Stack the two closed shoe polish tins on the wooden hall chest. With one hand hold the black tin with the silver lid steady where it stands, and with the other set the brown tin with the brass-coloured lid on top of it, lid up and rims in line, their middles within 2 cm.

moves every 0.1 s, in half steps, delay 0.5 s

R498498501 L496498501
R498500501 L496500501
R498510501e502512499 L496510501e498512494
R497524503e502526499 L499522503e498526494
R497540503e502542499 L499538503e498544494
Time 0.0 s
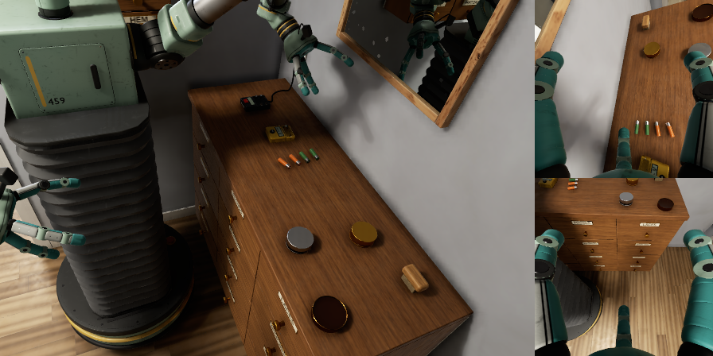C544 R422644358580552531510539408142t500418647i571541647m429541647e324658359 L550626477563554444435496424142t500582647i571459647m429459647e508549457

R496552501e500554500 L499550503e500554496
R498562501e499560503 L496562501e506562498
R498564501e499560503 L496564501e506562498
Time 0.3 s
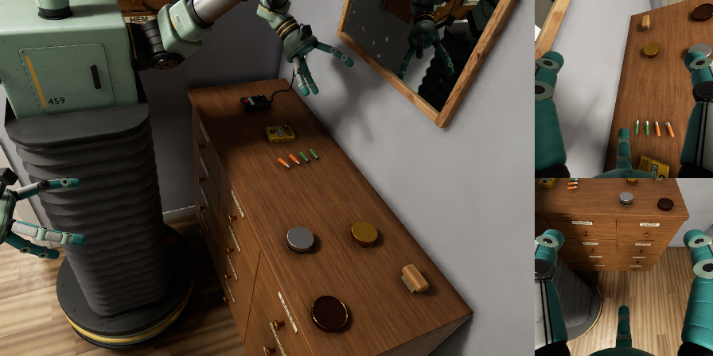C544 R422644358580552531509539408142t500418647i571541647m429541647e324658358 L550626477563554444435496424142t500582647i571459647m429459647e508549457

R498558501e501558502 L496558501e503560497
R496552501e500556500 L498552501e500556496
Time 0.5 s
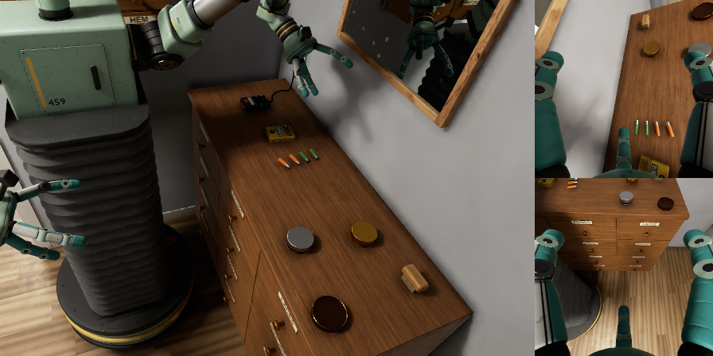C544 R422647358580552531509539408142t500418647i571541647m429541647e324661359 L550628477563554444435496424142t500582647i571459647m429459647e508552457

R496548501e502552499 L498548501e498552494
R497548503e502552499 L498548501e498552494
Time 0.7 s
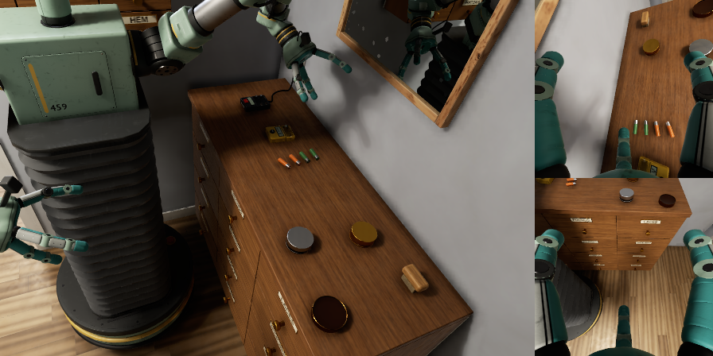C544 R422650358580552531509539408142t500418647i571541647m429541647e324663359 L550632477563554444435496424142t500582647i571459647m429459647e508555457

R499548503e501550497 L496546501e496552495
R499548503e501552497 L496548501e498554494
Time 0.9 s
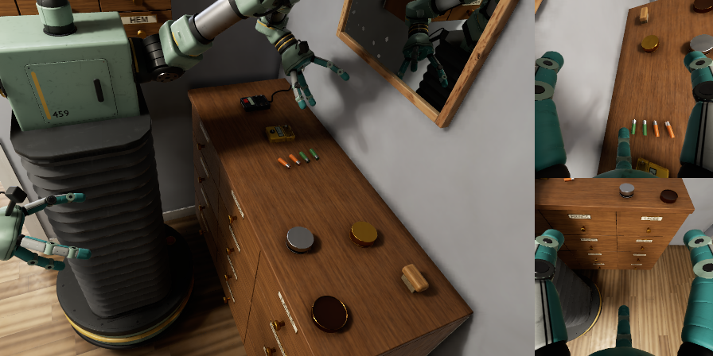C544 R422656358580552531509539409142t500418647i571541647m429541647e324669359 L550638477563554444435496424142t500582647i571459647m429459647e509560458

R498550501e502552499 L496548501e498554494
R498550501e502552499 L499550503e499554496
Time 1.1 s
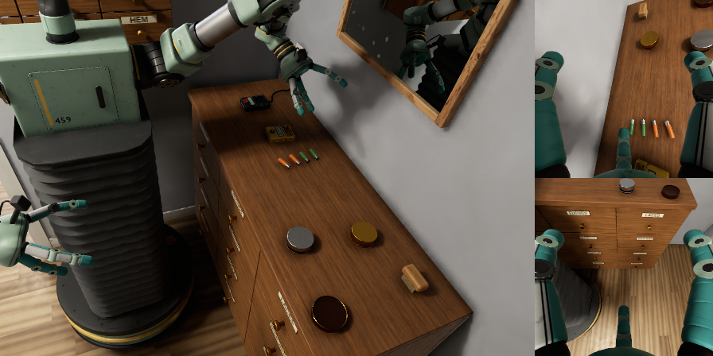C544 R422661358580552531509539409142t500418647i571541647m429541647e324673359 L550642477563554444435496424142t500582647i571459647m429459647e509565458

R498552501e502554499 L499550503e499554496
R498552501e502554499 L499552503e499556496
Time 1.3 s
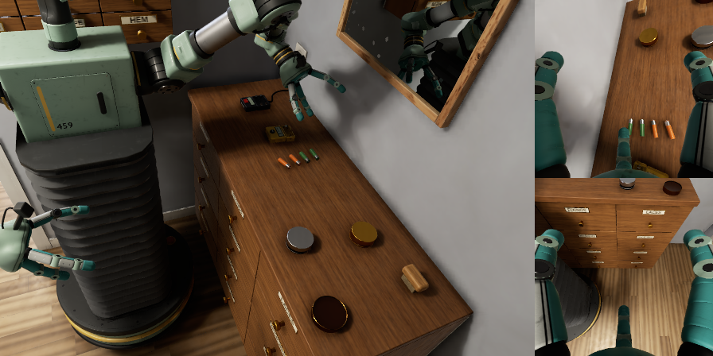C544 R422665358580552531509539409142t500418647i571541647m429541647e324678359 L550647477563554444435496424142t500582647i571459647m429459647e509569458

R496552501e502556499 L498552501e498556494
R496552501e502556499 L496550501e498556494
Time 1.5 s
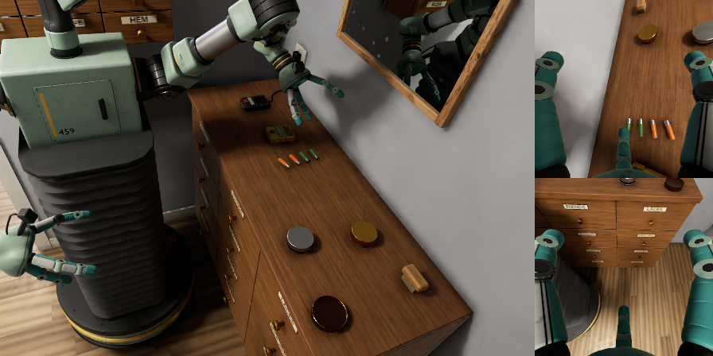C544 R422669358580552531509539408142t500418647i571541647m429541647e324682359 L550651477563554444435496424142t500582647i571459647m429459647e509573458

R496548501e502554499 L496548501e497554493
R499542503e505548496 L496540501e493550492
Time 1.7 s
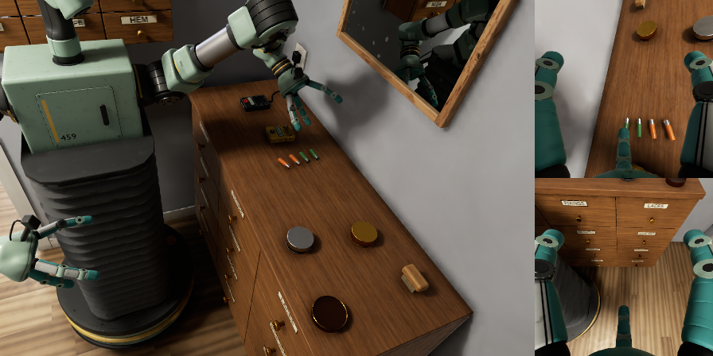C544 R422675358580552531509539408142t500418647i571541647m429541647e324688359 L550656477563554444435496424142t500582647i571459647m429459647e509580458

R499528503e504536494 L498530501e493538492
Le493522492
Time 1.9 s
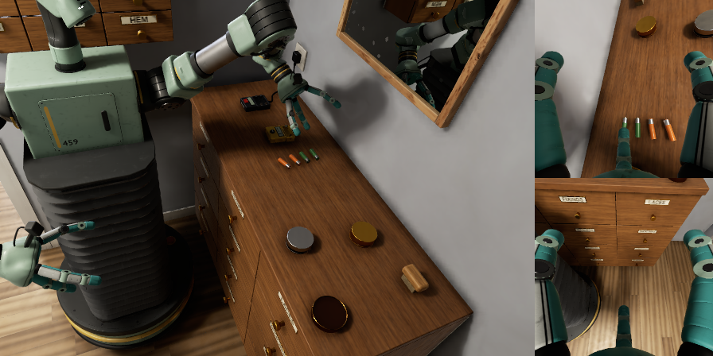C544 R422678358580552531509539409142t500418647i571541647m429541647e324691359 L550660477563554444435496424142t500582647i571459647m429459647e509582458

R498504501
hold
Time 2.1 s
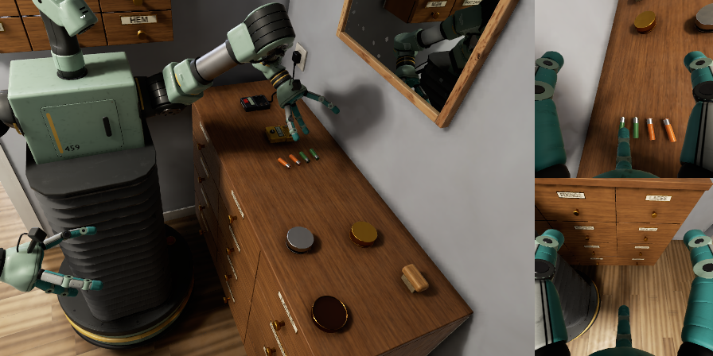C544 R422683358580552531509539409142t500418647i571541647m429541647e324695359 L550664477563554444435496424142t500582647i571459647m429459647e509587458

hold
R517496506495500498500t500504500i497498500m503498500 L505498490502502499500t500496500i496502500m504502500
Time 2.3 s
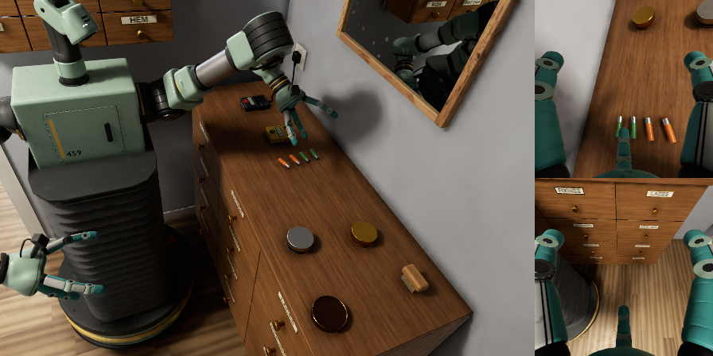C544 R422687358580552531509539409142t500418647i571541647m429541647e324700359 L550668477563554444435496424142t500582647i571459647m429459647e508591457

R538492511489500494500t500505500i496498500m504498500 L510498475506504498500t500488500i489506500m511506500
R564486516483500489500i496498500m504498500 L518496459509506496500t500488500i490506500m510506500
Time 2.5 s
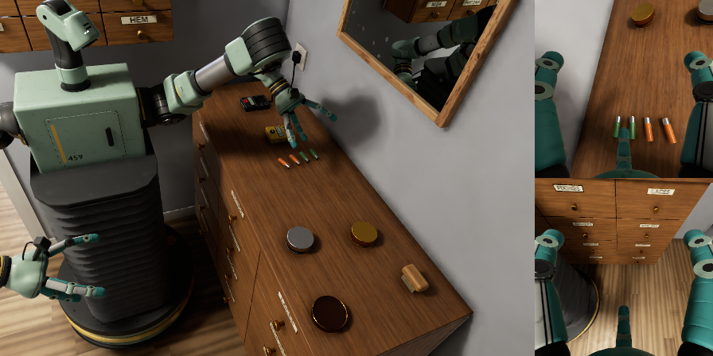C544 R422688358580552531509539409142t500418647i571541647m429541647e324702358 L550670477563554444435496424142t500582647i571459647m429459647e508594457

R583482520480500486500t500504500i496498500m504498500 L525496448511508496500t500490500i491506500m509506500
R602478525475500484500t500503500i497498500m504498500e589506491 L529496437513508495500t500494500i491506500m509506500
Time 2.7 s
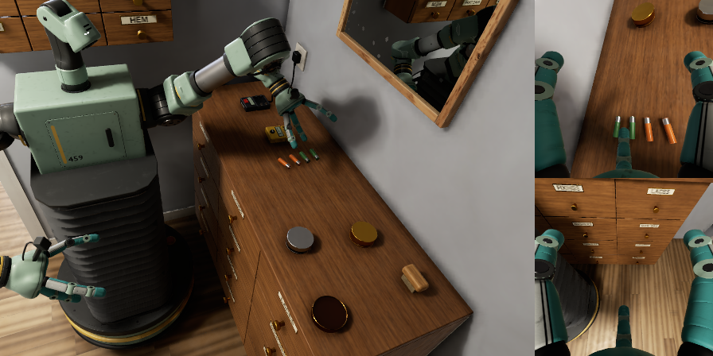C544 R422688358580552531509539408142t500418647i571541647m429541647e324702358 L550670477563554444435496424142t500582647i571459647m429459647e507594457

R616476528472500483500t500503500i497498500m503498500e603506495 L534496427514510497500t500495500i496502500m504502500
R626474531467500481500t500503500e611504498 L539494418516510496500t500495500i496502500m504502500
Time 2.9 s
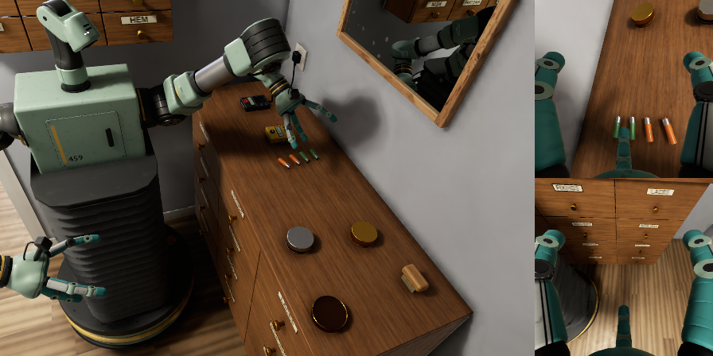C544 R424688358580552530510538408142t500420647i569540647m431540647e325702358 L550670476562554444435497424142t500580647i569460647m431460647e508594457

R630472531467500481500t500506502i491495502m509495502e612500502 L543494411518512495500t500499500i497502500m503502500
R630472531466500479500t500501500i499500500m500500499e612498508 L543494406519514493500t500492501i482510500m518510500
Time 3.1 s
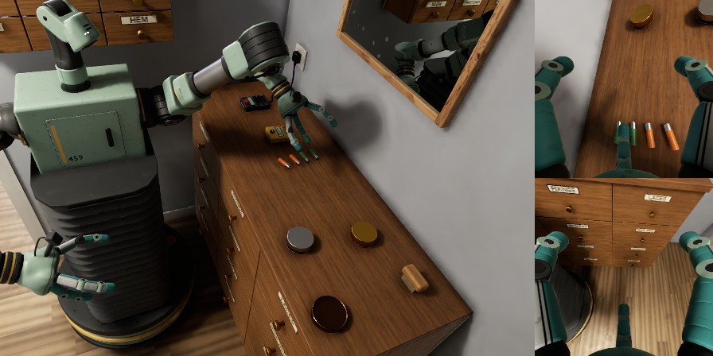C544 R429687359581551527511533406138t500423647i566538647m434538647e328702358 L552670473562556444433499425125t500570647i561465647m439465647e507594453

R630470531466500479500t500505501i492495501m509495501e612496513 L543494406521514492500t500498500i498501500m502501500
R630472531466500479500t500514501i482489501m518490501e610494520 L543496406522514491500t500496500i496502500m504502500
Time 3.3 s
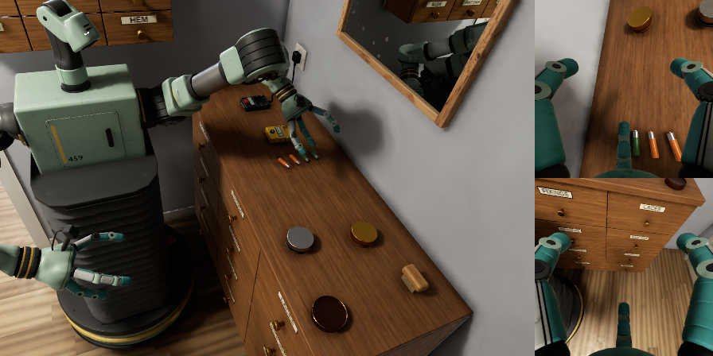C544 R438686361584549524512526404132t500426647i564537647m436537647e335703357 L555670467561557445432503427114t500567647i556468647m444468647e505595447

R630472531466500479500t500498499i503502499m497502499e608494525 L545498405523516493500t500501499i507496499m493496499
R629476529464500478500e605496532 L546502407525516493500
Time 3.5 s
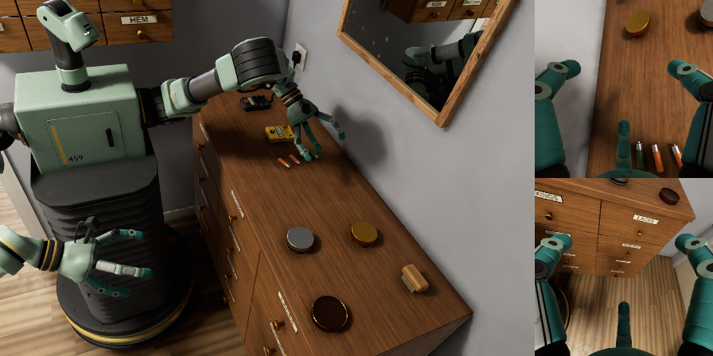C544 R449684363586547520514516402129t500428647i563536647m437536647e344703356 L559670461560559446429507429111t500564647i555469647m445469647e503597440

R627480528461500476500m487507498 L546506409527518492500
R618484527458500475500 L545510412522516491500
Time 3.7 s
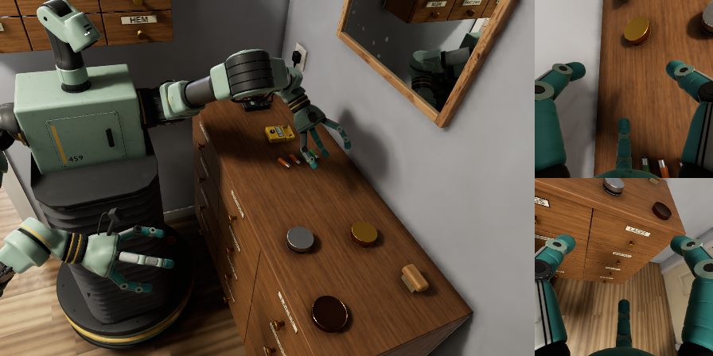C544 R460682366589544516514506401122t500430648i559534648m441534648e353703357 L563670453559561447427512433096t500561648i547473647m453473647e500600432

R610490524460500475500 L543512417519512493500
R609496520466502479500 L542518426511508496500
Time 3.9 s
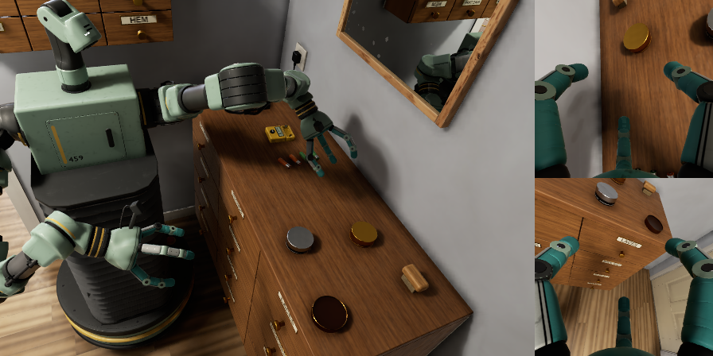C544 R471679368591540512515496401102t500438649i550529649m450529649e363702358 L567670445558563449425518437097t500560647i548473647m452473647e497603425

R610502520475502484500e583502554 L539522434507506497500
R608510518480502488500 L537528445506504498500
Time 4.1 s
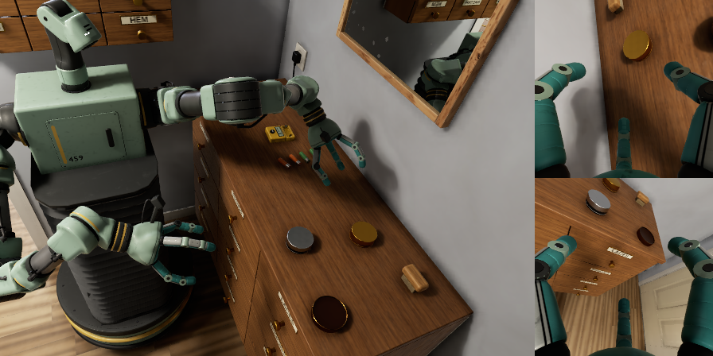C544 R482677371593535509515485402121t500430647i559534648m442534647e371701360 L571670437557566450422524442102t500560647i551471647m449471646e494607418

R601520517486500491500e569490546 L531530454506504498500
R585528510488500492500e550484530 L528530466
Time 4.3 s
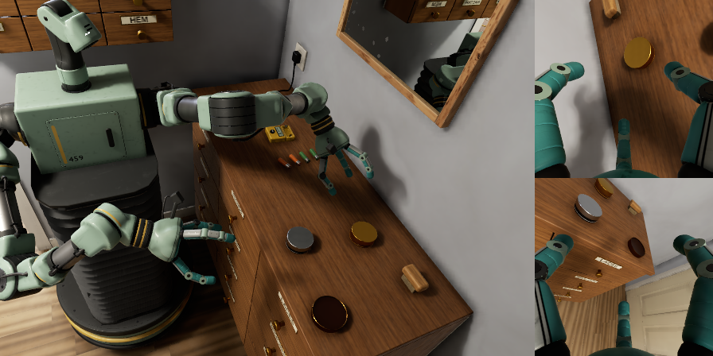C544 R492676373596529505513473405127t500428647i561536647m439535647e379701363 L575672430556568452420529448104t500560647i552470646m448470646e492612413

R568530504488500492500 L522530474503502497500
R551530500491500493500 L517528483503502497500
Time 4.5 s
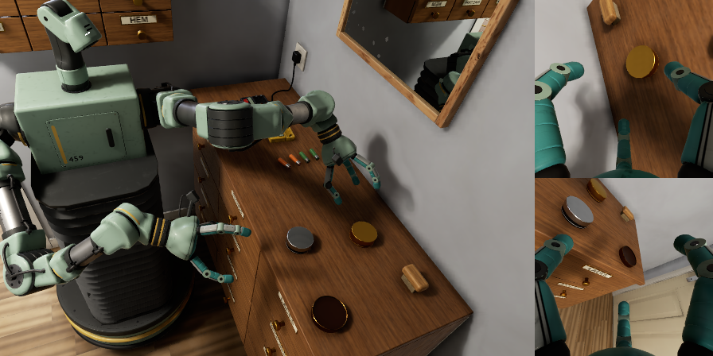C544 R502676374597524502511463408127t500428647i562536647m438536647e385701367 L579673424555569454419532451104t500560647i552470646m448470646e491616410

R537526501492500495500 L512522487503502497500
R522518500 L506512493
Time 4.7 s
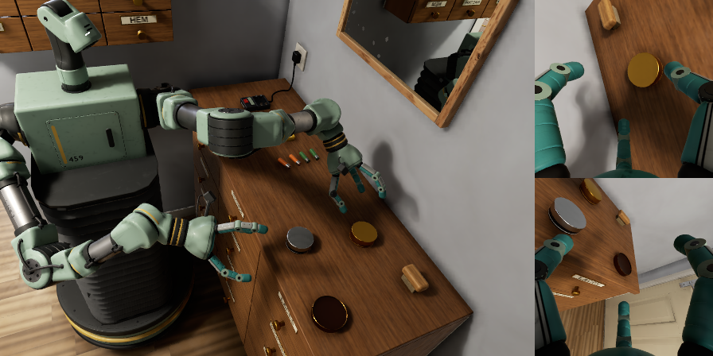C544 R511676376598521501510458410127t500428647i562536647m438536647e392701371 L582676419555570454418533452104t500560647i552470646m448470646e492620408

L501504497
hold
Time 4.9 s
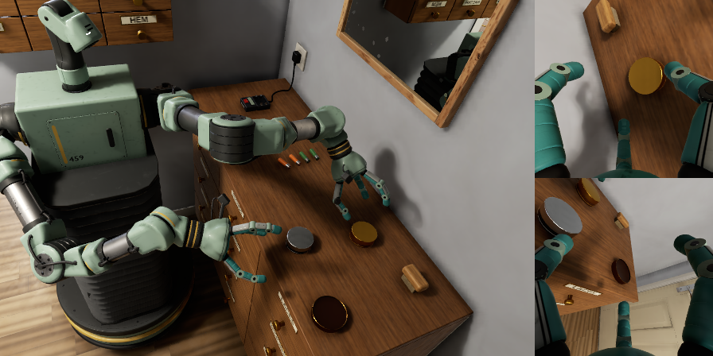C544 R519679377598518501509454411127t500428647i562536647m438536647e397700375 L585679416555570455418534453104t500560647i552470646m448470646e493623407

hold
hold
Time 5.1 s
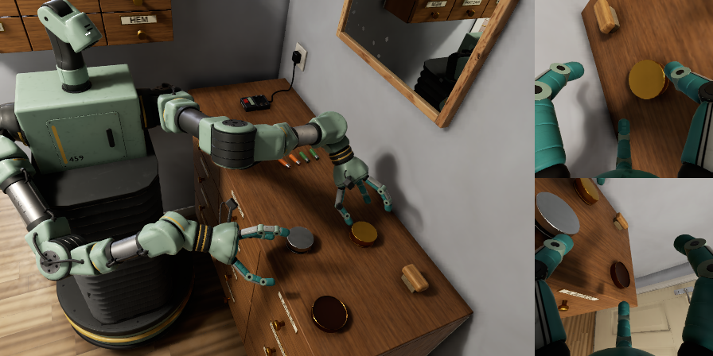C544 R523682377599516500508452413127t500428647i562536647m438536647e400699376 L586681415555570455418535454104t500560647i552470646m448470646e494626406

hold
hold
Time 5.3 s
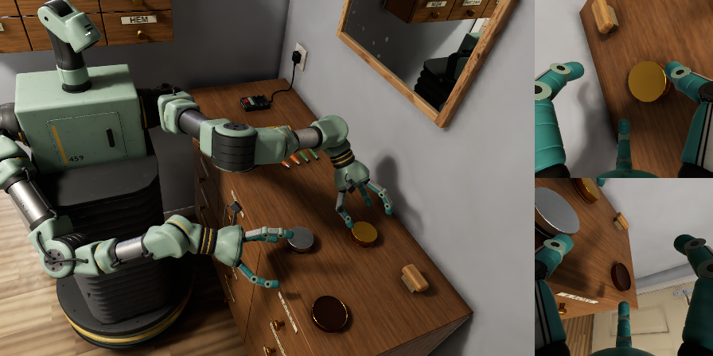C544 R525683377599516500508450413127t500428647i562536647m438536647e401699378 L587683414555570455418535455104t500560647i552470646m448470646e494628406

R494494502 L496494501
L494492502
R494494502
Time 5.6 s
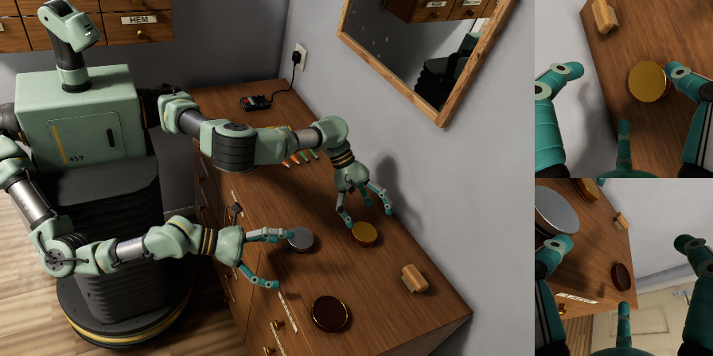C544 R525684377599516500508450414127t500428647i562536647m438536647e401699378 L587683414555570455418535455104t500560647i552470646m448470646e494628406

hold
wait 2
R497496503
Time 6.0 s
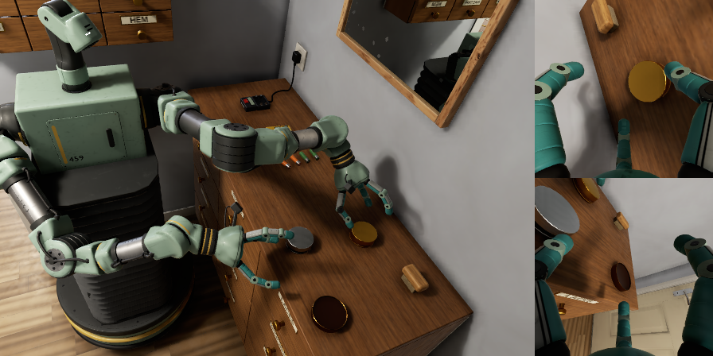C544 R525683377599516500508450414127t500428647i562536647m438536647e401699378 L587683414555570455418535455104t500560647i552470646m448470646e494628406

Re496482484
Re491470471
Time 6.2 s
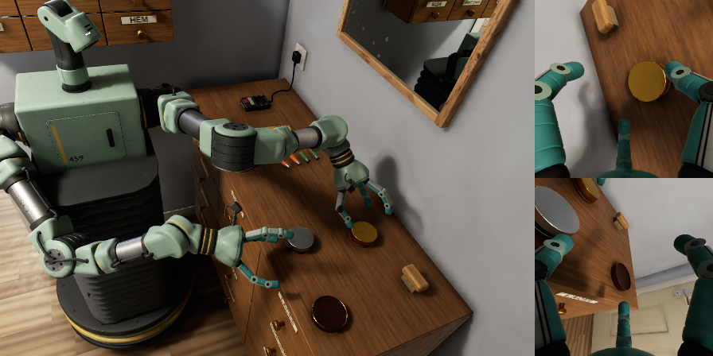C544 R525683377599516500508450414127t500428647i562536647m438536647e401699378 L587683414555570455418535455104t500560647i552470646m448470646e494628406

Re490460463
R499498503e491460467 L498500501
R505500507e501466480 L503508497
R513504512e512476498 L508518493
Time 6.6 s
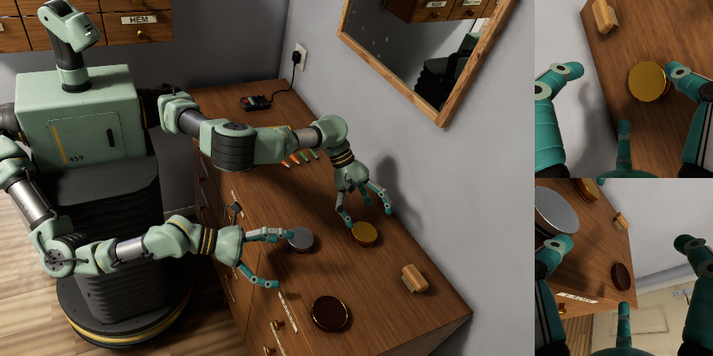C544 R525683377599516500508450413127t500428647i562536647m438536647e401699378 L587683414555570455418535455104t500560647i552470646m448470646e494628406

R523508521e520488514 L512530487
R529510525e528494523 L513540484501502502500
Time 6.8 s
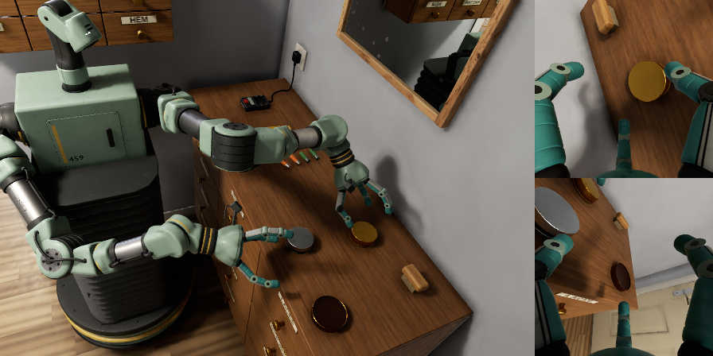C544 R525683377599516500508450414127t500428647i562536647m438536647e400698376 L587682414555570455418535455104t500560647i552470646m448470646e494628406

R532512526e530498529 L514544482
R529512525e530498529 L512544482
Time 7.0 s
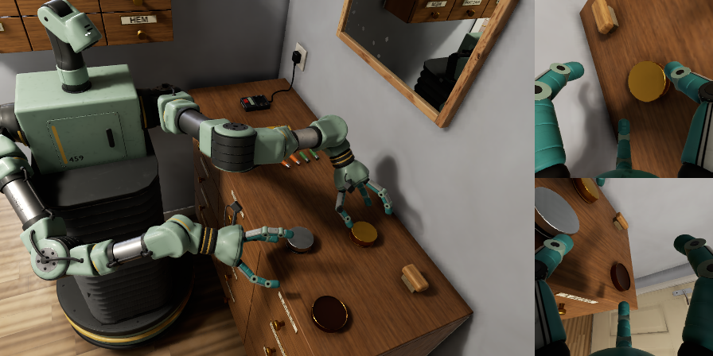C544 R525683377599516500507450414127t500428647i562536647m438536647e400695373 L587683414555570455418535455104t500560647i552470646m448470646e494628406

R526512522 L511538485
R522510519 L508534488
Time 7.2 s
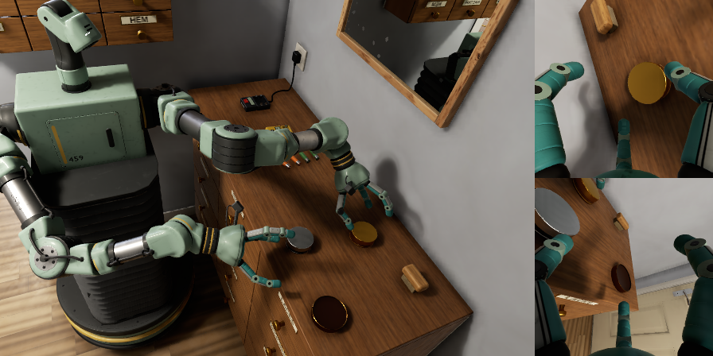C544 R527684378599516500508450413127t500428647i562536647m438536647e401692373 L588685413555570455418535455104t500560647i552470646m448470646e495630406

R517510517 L505528492
R514508514 L505522496
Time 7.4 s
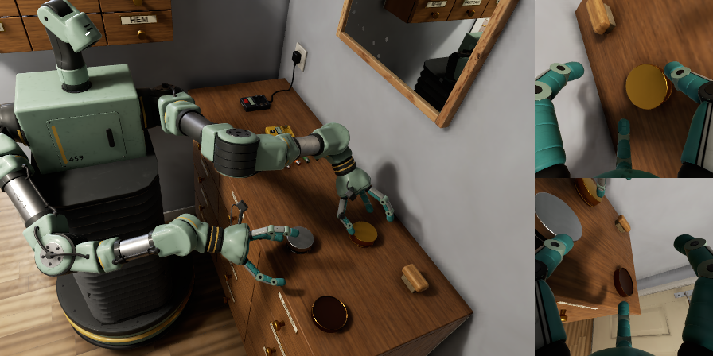C544 R529685380599516500508450414127t500428647i562536647m438536647e402692374 L589688412555571455418535455104t500560647i552470646m448470646e495632406

hold
hold
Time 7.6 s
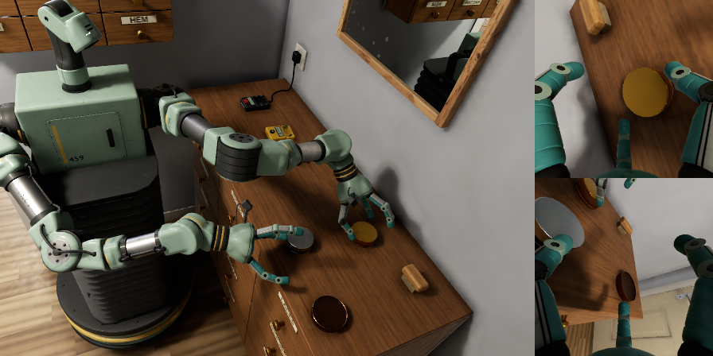C544 R532686382599516500508450414127t500428647i562536647m438536647e404692376 L591692410554571455417535456104t500560647i552470646m448470646e497635405

hold
hold
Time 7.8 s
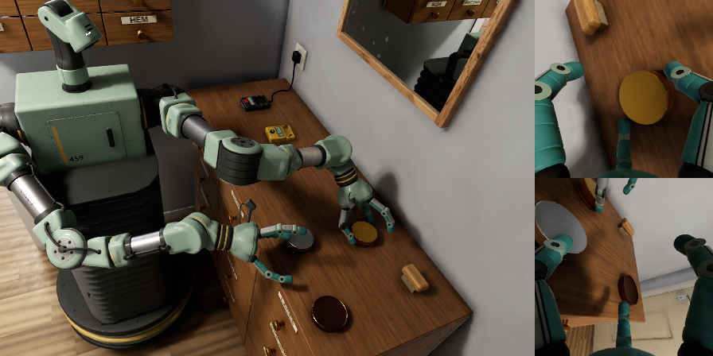C544 R534687383599516500508450414127t500428647i562536647m438536647e406692378 L591695409554571455417535456104t500560647i552470646m448470646e497637405

hold
R496498501
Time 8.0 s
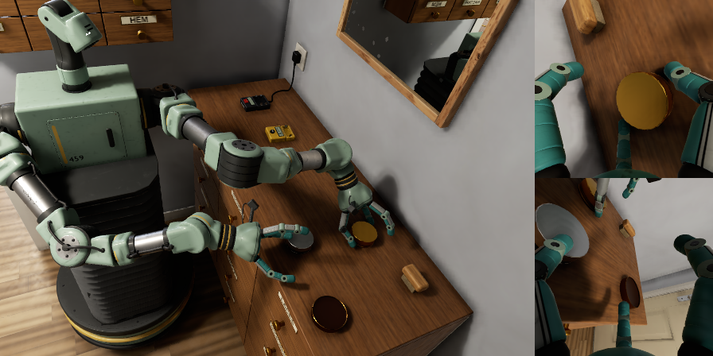C544 R536688384599516500508450414127t500428647i562536647m438536647e408692380 L592697409554571455417535456104t500560647i552470646m448470646e498639405

R496500501502502499500
hold
R497500503
R497500503
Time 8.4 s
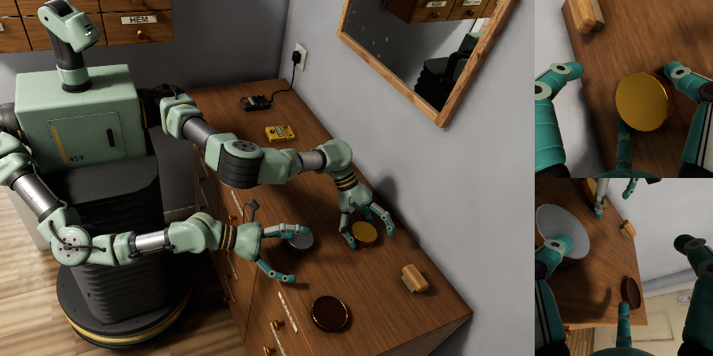C544 R536689384599516500508450414127t500428647i562536647m438536647e408692380 L592698408554571455417535456104t500560647i552470646m448470646e498640405

R496502501
R496502501
R496504501
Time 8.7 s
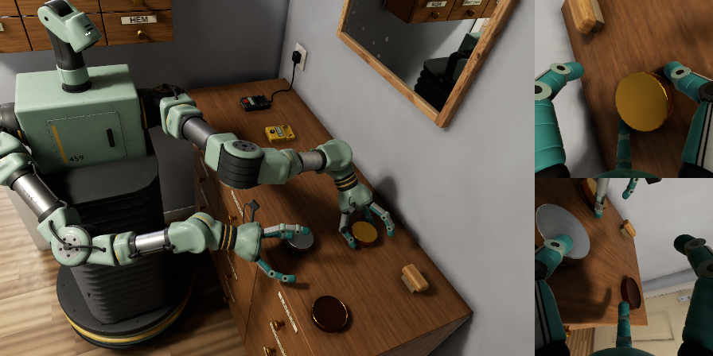C544 R536689384599516500508450413127t500428647i562536647m438536647e408692381 L592698408554571455417535456104t500560647i552470646m448470646e498640405

R496496501500500500500
hold
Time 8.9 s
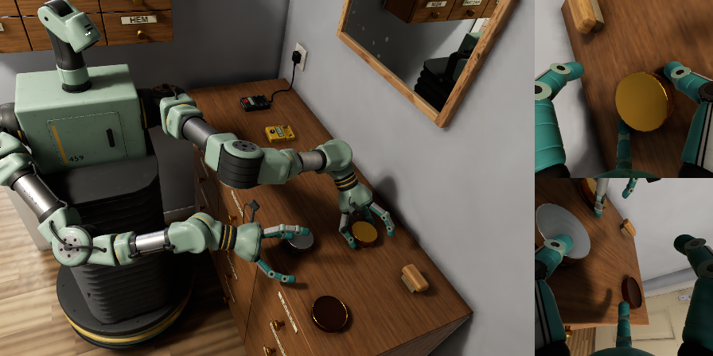C544 R536689384599516499507451413127t500428647i562536647m438536647e408693381 L592698408554571455417535456104t500560647i552470646m448470646e498640405

hold
Rt500498500
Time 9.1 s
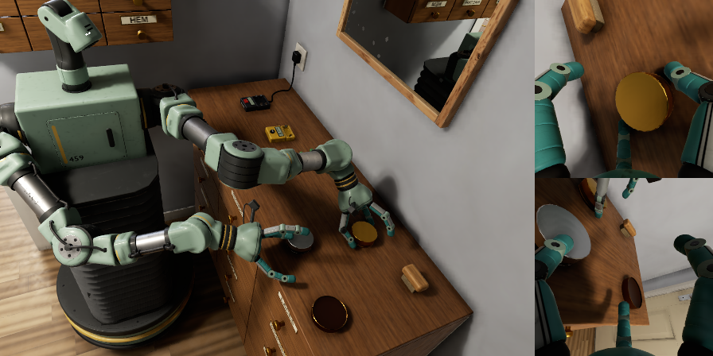C544 R536689385599515499507451413127t500429647i562536647m438536647e408693381 L592698408554571455417535456104t500560647i552470646m448470646e498640405

R496496501
hold
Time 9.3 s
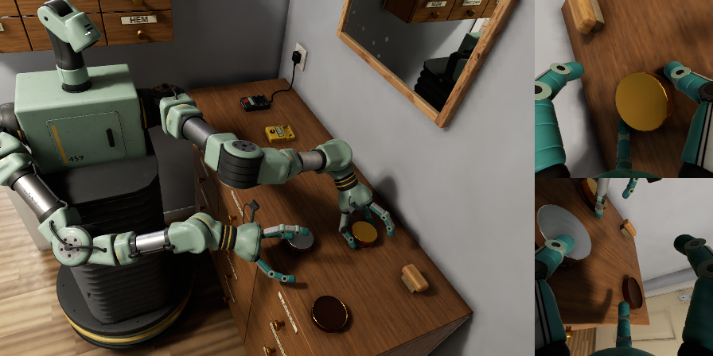C544 R536689385599515499507452413126t500429647i562536647m438536647e408693381 L592698409554571455417535456104t500560647i552470646m448470646e498640405

Rt500498499
R496496501498500501500
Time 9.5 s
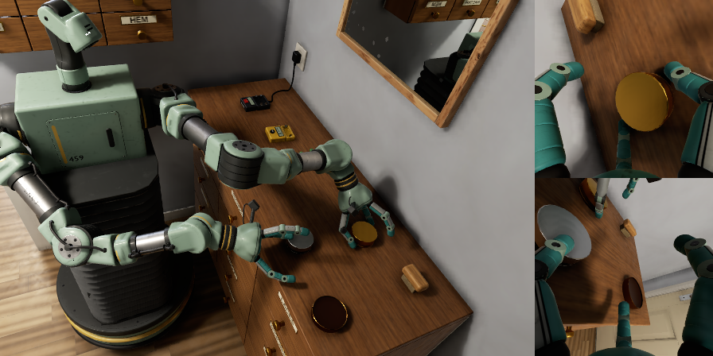C544 R536689385599515499507452413127t500429647i562536647m438536647e408693381 L592698408554571455417535456104t500560647i552470646m448470646e498640405

hold
R494496500
R492498501
Rt500499500
R494502502
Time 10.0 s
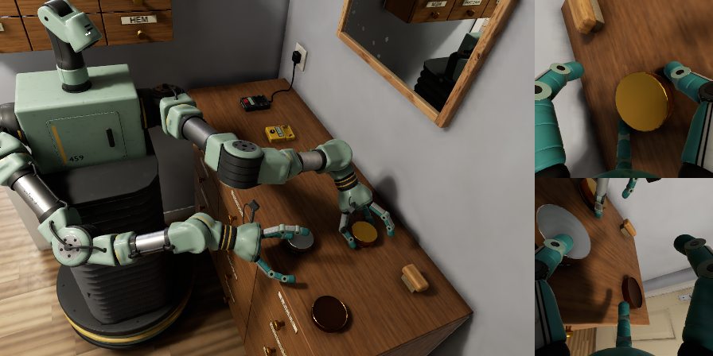C544 R536689384599515499507452413127t500428647i562536647m438536647e408693381 L592698409554571455417535456104t500560647i552470646m448470646e498640405

hold
Rt500499500
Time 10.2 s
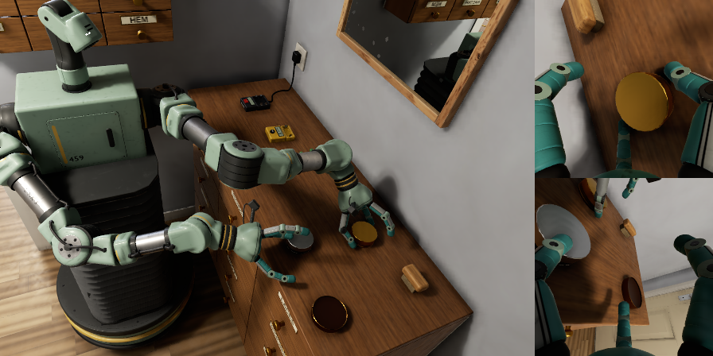C544 R536689384599516499507451413128t500427646i562536647m438536647e408693381 L592698408554571455417535456104t500560647i552470646m448470646e498640405

hold
hold
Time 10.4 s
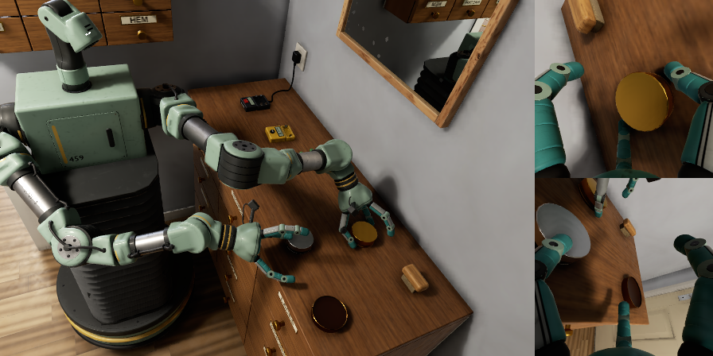C544 R535689384599516499507451413128t500427646i562536647m438536647e408693381 L592698409554571455417535456104t500560647i552470646m448470646e498640405

Lt500485500m510506500
Lm509505500
Lm509505501
